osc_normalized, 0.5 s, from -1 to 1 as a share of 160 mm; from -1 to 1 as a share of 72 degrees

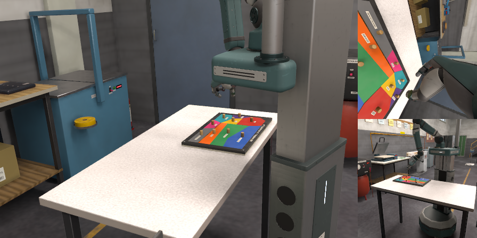R 390 -190 963, 7 -61 -79, 95 28 -13, 30, tips 15 15 124, 16 78 125, 6 43 74. Base. Camera -569 985 1369, 70 -64 -32, -69 -72 -5

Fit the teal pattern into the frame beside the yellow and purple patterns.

done
